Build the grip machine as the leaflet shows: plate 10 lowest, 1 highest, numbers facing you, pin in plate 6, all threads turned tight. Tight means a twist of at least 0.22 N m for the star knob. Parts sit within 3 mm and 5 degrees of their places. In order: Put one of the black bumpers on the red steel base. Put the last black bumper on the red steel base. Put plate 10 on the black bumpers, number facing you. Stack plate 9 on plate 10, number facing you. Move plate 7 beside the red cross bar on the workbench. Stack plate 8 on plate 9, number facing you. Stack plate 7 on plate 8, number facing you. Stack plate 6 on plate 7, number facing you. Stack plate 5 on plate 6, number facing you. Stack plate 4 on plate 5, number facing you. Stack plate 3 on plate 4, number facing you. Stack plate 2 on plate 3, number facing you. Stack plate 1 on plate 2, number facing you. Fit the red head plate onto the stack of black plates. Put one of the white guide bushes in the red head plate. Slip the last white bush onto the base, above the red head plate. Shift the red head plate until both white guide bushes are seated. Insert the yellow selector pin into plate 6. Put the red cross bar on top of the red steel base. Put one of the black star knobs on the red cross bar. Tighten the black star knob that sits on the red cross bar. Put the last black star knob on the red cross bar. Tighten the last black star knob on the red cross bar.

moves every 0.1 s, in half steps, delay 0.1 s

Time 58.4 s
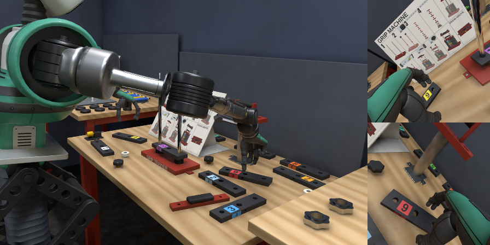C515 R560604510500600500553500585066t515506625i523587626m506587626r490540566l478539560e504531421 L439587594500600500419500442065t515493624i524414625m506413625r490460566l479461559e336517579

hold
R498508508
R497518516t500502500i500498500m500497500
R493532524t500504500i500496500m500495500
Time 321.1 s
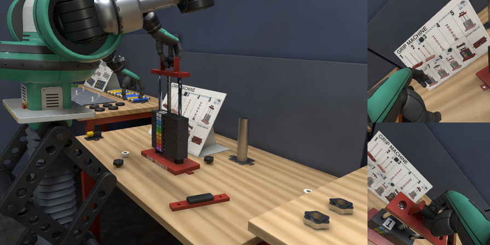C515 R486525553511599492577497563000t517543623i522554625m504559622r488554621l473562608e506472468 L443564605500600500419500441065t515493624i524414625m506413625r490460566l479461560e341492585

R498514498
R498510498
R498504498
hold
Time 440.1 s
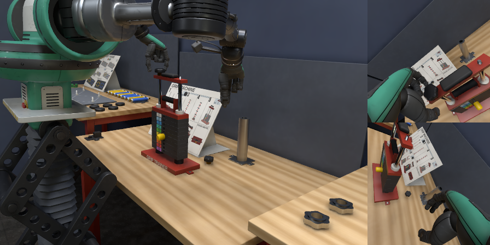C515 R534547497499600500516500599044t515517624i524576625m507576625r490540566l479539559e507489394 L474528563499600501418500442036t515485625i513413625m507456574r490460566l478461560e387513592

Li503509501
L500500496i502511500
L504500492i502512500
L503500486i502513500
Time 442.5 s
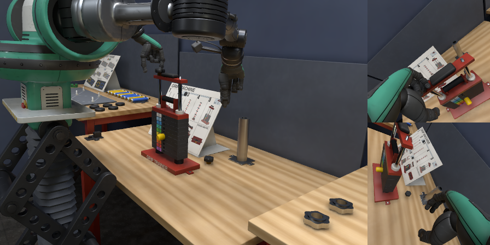C515 R534547497499600500516500599044t515517624i524576625m507576625r490540566l479539559e506489394 L470527554500600500418500443032t515485625i517421626m507456574r490460566l478461560e389514591

L485500513i496500499
L485500517i496500499
L485500519
L487498519i496496500
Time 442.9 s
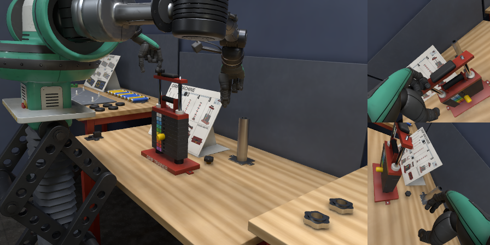C515 R533547497500600500516500599044t515517624i524576625m507576625r490540566l479539559e507489394 L468527555500600500417500444030t515485625i515425625m507456574r490460566l478461560e386514592

L491500515i497494500
L495500512i498493501
L497500512i499492501
L497500516i499491501
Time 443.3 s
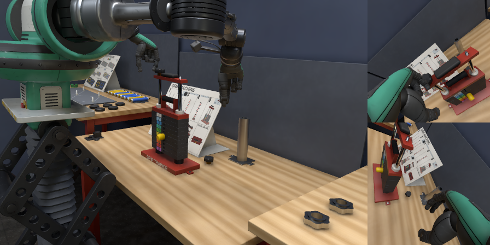C515 R533547497500600500516500599044t515517624i524576625m507576625r490540566l479539559e506489394 L465527558500600500418500443030t515485625i514426625m507456574r490460566l478461560e383513592

L497500516i499490500
L497500518i498489500
L499500518i498488500
L503500518i498487500
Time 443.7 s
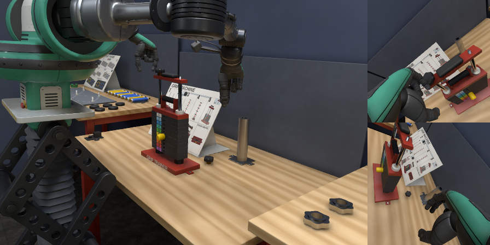C515 R533546497500600500516500599044t515517624i524576625m507576625r490540566l479539559e507489394 L464527560499600500418500443030t515485625i514425625m507456574r490460566l478461560e380512592

L507500516i499487500
L509498514i500487500
L509500514i500487500
L509500514i501487500
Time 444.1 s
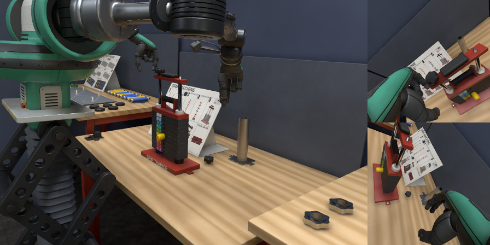C515 R533546497500600500516500599044t515517624i524576625m507576625r490540566l479539559e507489394 L464527563499600500418500442031t515485625i514423625m507456574r490460566l478461560e379512593

L511500511
L512500507
L514500505i502497500
L512500505i502499500
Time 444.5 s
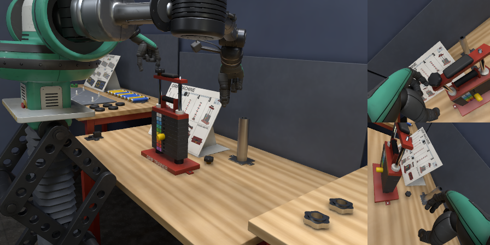C515 R533547498500600500516500599044t515517624i524576625m507576625r490540566l479539559e507489394 L466527565499600500418500442036t515485625i514413625m507456574r490460566l478461560e379512593

L512500505i502502500
L512498503i502503500
L514498499i502504500
L514500497i501504500
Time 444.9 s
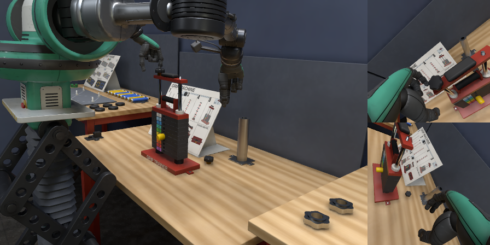C515 R533547498500600500516500599044t515517624i524576625m507576625r490540566l479539559e507489394 L468527566499600500418500442035t515485625i515416625m507456574r490460566l478461560e381512592

L514500495i501504500
L514498495
L516498493i502502501
L515498489
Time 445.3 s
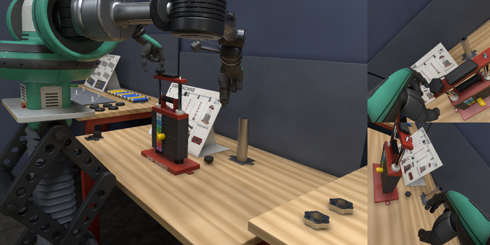C515 R533546498500600500516500599044t515517624i524576625m507576625r490540566l479539559e507489394 L470527567499600501419500442032t515485625i514420625m507456574r490460566l478461560e383513592

L515500485
L513500485i503503500
L511500485i503505500
L509498485
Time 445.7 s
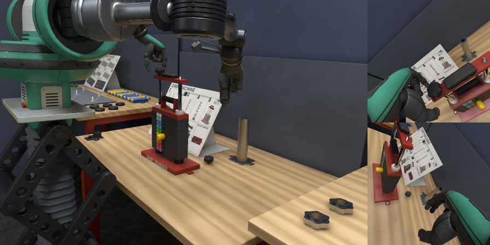C515 R533547498500600500516500599044t515517624i524576625m507576625r490540566l479539559e507489394 L473528565500600501419500442034t515485625i515417626m507456574r490460566l478461560e386513592

L507498486i502507500
L507500484i502508499
L505500482i502509499
L503500482i502510499
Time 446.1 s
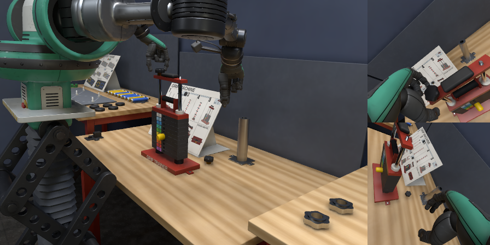C515 R533547498500600500516500599044t515517624i524576625m507576625r490540566l479539559e506489394 L475527564500600500419500442034t515485625i515417625m507456574r490460566l478461560e389514591

L501498482i501511499
L501498482i501512499
L499498484i501512499
L497500490i500512499
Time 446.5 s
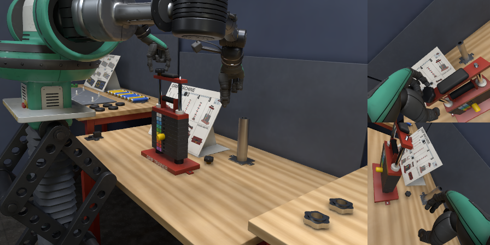C515 R534547498500600500516500599044t515517624i524576625m507576625r490540566l479539559e506489394 L476527561500600500418500442033t515485625i516418625m507456574r490460566l478461560e391514591

Li500512499
Li500513499
Li500513499
L498498496i500514499
L500498496
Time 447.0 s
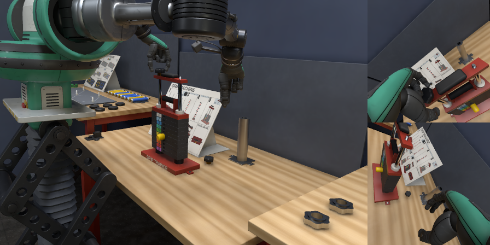C515 R534547498499600500516500599044t515517624i524576625m507576625r490540566l479539559e506489394 L476527561500600501418500442033t515485625i515419625m507456574r490460566l478461560e392514591

L502494496
L502482496500498500500
L498474500500486500500i501511499e520482503
L495480512500460500500e522464507
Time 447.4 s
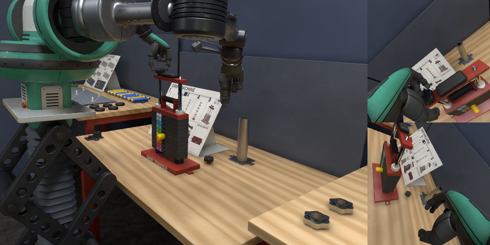C515 R533547498500600500516500599044t515517624i524576625m507576625r490540566l479539559e507489394 L477525560500600500419500441028t515485625i515428625m507456574r490460566l478461560e394513591

L493492522500446500500i500498500e522456507
L495504522500448500500i500491501e518462505
L497516516500464500500i499490501e510476503
L498522506500484500500e500488502
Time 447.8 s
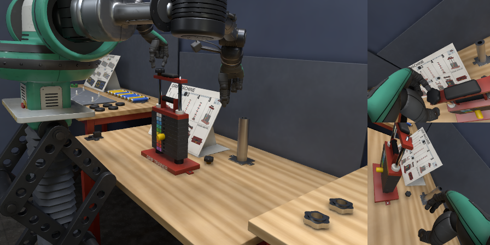C515 R533547497500600500516500599044t515517624i524576625m507576625r490540566l479539559e506489394 L476525564500600500444500417029t515485625i516426625m507456574r490460566l478461560e397506592

L498522500t500493500i500505500e494494502
L498514500500500500500i500505500e494490502
Lt500493500i500500499e496490502
Lt500495500i500499500e498484502
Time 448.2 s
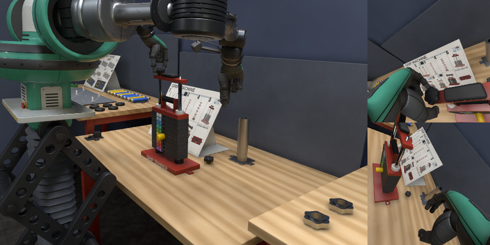C515 R533547498500600500516500599044t515517624i524576625m507576625r490540566l479539559e506489394 L476528565500600500447500415025t515479625i515424626m507456574r490460566l478461560e396504593

Lt500495500
L500500498t500498499
L500500500t500494498i501508499m500500499r500500499l501500499
Lt501487496i502516497m500500497r500500497l501500497
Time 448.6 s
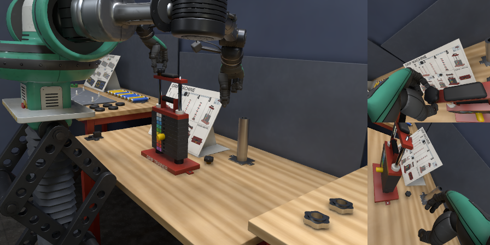C515 R533547497500600500516500599044t515517624i524576625m507576625r490540566l479539559e506489394 L476528565500600500447500415022t515476624i515422626m507456574r490460566l479461559e396502593

Lt501481495i502522495
Li502520496m500500497r500500497l501500497
Lm500500497r500500497l501499497
L500498500500502500500t502481495m500500497r500500497
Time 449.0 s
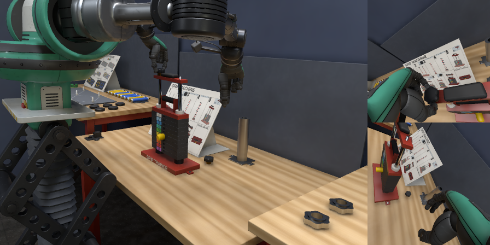C515 R533547497500600500516500599044t515517624i524576625m507576625r490540566l479539559e507489394 L476528565500600500447500415020t515475624i515424625m507456570r490460562l479461555e396502593

L500498500500510500500m500500497r500500497l500500498
L500500500500518500500m500500497r500500497l500500498
L500500500500524500500
L500498500500526500500t500481495m500500497r500499498l500499498
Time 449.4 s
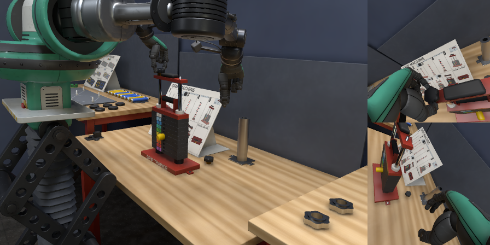C515 R533547498500600500516500599044t515517624i524576625m507576625r490540566l479539559e507489394 L476529565500600500438500422020t517475624i514424625m507456566r490460558l479460553e393502594

L500498500500528500500
L502498498500530498500
L502498498500530498500t497481495m500499498r499499499l500499499
L502498498498526498500
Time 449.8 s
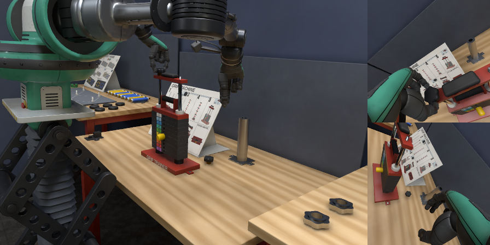C515 R533547498500600500516500599044t515517624i524576625m507576625r490540566l479539559e507489394 L476528565500600500423500436020t518475624i514424625m507456564r490459557l479459551e387502594

L502498498498520500500
L502498498500514500500i504520496r500498499
L502500498500512500500
L502498498500512498500t496482495
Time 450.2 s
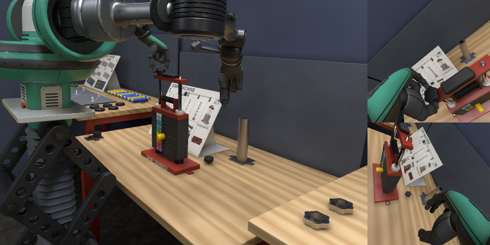C515 R533547498500600500516500599044t515517624i524576625m507576625r490540566l479539559e507489394 L476529565499600500417499444021t518475624i514424625m507455562r490457556l478459551e384502595

L502498498500512498500
L504498498500512500500
L504498498500512500500t495482495
L504498498500510500500
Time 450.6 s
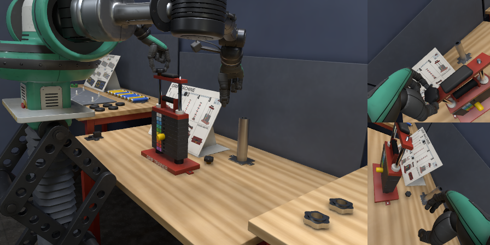C515 R533546498500600500516500599044t515517624i524576625m507576625r490540566l479539559e506489394 L476528565500600500413500451021t518475624i514424625m507455562r490457556l478459551e383502595

L502498496500510500500
L502498498500512500500t494481495i504520496
L502500498500498500500
hold
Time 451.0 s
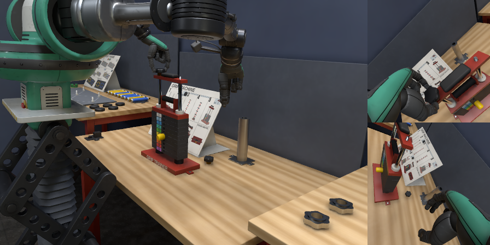C515 R533547498500600500516500599044t515517624i524576625m507576625r490540566l479539559e506489394 L476529565499600500412499453021t518475624i514424625m507455562r490457556l478459551e382502595

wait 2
Lt494481494
Lt496488497i503513498
Lt499497500i501503500
Lt500501500i500499500
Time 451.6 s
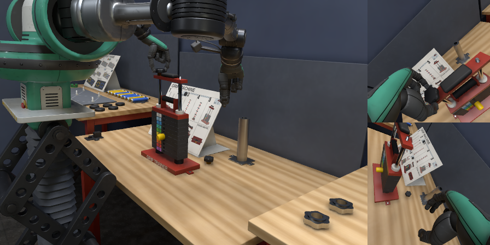C515 R533547498500600500516500599044t515517624i524576625m507576625r490540566l479539559e506489394 L476528565499600500412500452022t517476625i514424625m507455562r490457556l478459551e383502595

Lt500501500i500499500
L500500500t500502500i500498500
Lt500502500i500498500
Lt499510500i500494500m500501503r500501502l500501501
Lt499511500i501494500m500501506r500500504l500502505
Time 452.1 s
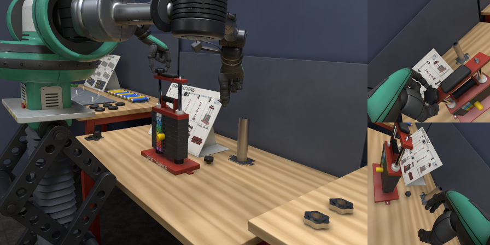C515 R533547497500600500516500599044t515517624i524576625m507576625r490540566l479539559e507489394 L476529565499600500412499452026t517479625i513421625m507455563r490457556l478459551e382502595

Li501497500r500501503
Lt499503500i501501500m500500506r500502506
Lm500500506l501500502
Lr500500503
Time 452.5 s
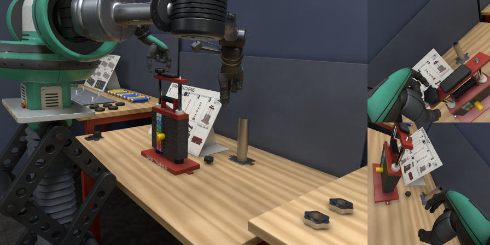C515 R533547497500600500516500599044t515517624i524576625m507576625r490540566l479539559e506489394 L476529565499600500412500452037t516489625i514417625m507456570r490459562l478461556e382502595

Lr500500502l500500502
Lr500500502l500500502
hold
Ll501500502
Lm500500501
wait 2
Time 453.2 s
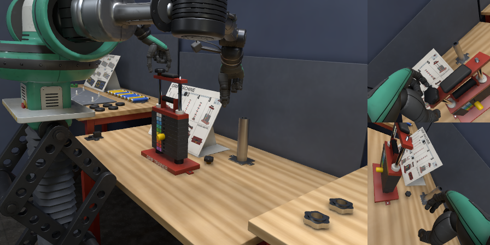C515 R533547497500600500516500599044t515517624i524576625m507576625r490540566l479539559e506489394 L476529565499600500412500452037t515489625i515418625m507456574r490459566l479461560e382502595

Ri500501500
Rt500496501i499506501m499493497
Rt500486502i497516502m498479485
Rt500477500i495522500m499470466
Rt500477498i494519498m501478459
Rt500485497i495513497m501490469
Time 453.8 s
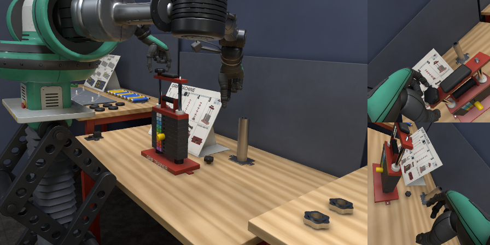C515 R533547497500600500516500599059t515498625i520597626m505548598r490540566l479539559e506489394 L476529565499600500412500452037t515489625i515418625m507456574r490459566l479461560e382502595

Ri497506498m501498488
Rm500499494
Rm500500497
R500504504t500508501i499496501 L500496500
